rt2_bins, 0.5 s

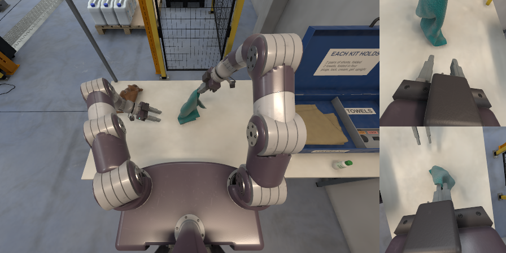R 526 -55 1072, 12 50 -86, 99 -1 14, 3. L 484 185 889, 1 -83 -56, -100 0 -1, 43. Base. Head 0 62. Camera 8 1 1662, 47 0 -88, 0 -100 0

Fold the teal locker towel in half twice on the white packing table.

0 102 120 181 127 135 128 255 113 139 131 115 127 127 137 128 128 128 128 128
